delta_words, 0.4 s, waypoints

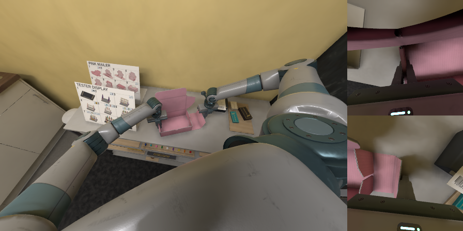R 229 765 465, 0 100 0, 98 0 22, 0. L -107 771 396, 0 100 0, 97 0 23, 9. Base. Head -26 57. Camera 1656, 0 84 54, 100 0 0

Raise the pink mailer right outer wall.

R left 15 down 7 near 4 tipaway 0 open 1 L left 3 down 15 near 2 tipleft 1 close 3 B500500500
